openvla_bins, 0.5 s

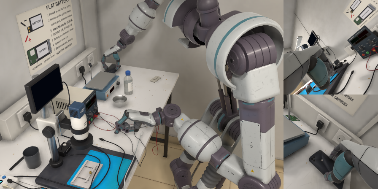R -214 -192 1880, 0 87 50, -99 -7 12, 57, tips 22 19 153, 30 98 155, 6 97 155. L -105 169 1205, -71 68 17, 66 57 49, 0, tips 30 -54 100, 26 -60 154, 8 -55 93. Base. Camera 872, 0 -85 -53

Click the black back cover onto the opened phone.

128 132 131 128 128 128 27 130 149 122 128 115 125 129 121 126 128 128 128 128 128 128 0 128 128 128 128 128 128 128 128 128 128 128 128
